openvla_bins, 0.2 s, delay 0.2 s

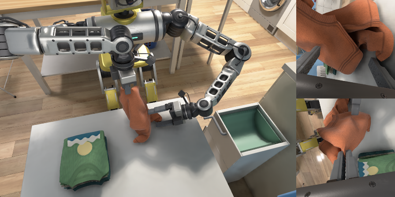R -75 -31 670, -1 62 79, 32 75 -59, 4. L 29 85 789, -95 23 22, 32 58 75, 101. Base. Camera 1439, 1 -62 -79

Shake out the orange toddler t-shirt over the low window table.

127 127 124 128 128 128 12 128 127 127 128 124 130 243 128 128 128
